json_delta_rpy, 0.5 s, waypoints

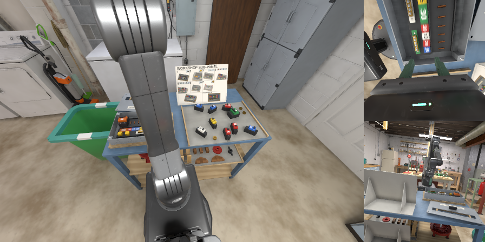R 439 3 141, 0 1 -100, 100 -9 0, 54. Camera -91 -14 667, 66 -12 -74, -18 -98 0

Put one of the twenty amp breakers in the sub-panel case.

{"arm": {"position": {"x": -60.6, "y": -194.1, "z": 0.1}, "rotation": {"roll": -0.5, "pitch": 0.0, "yaw": -1.3}}}
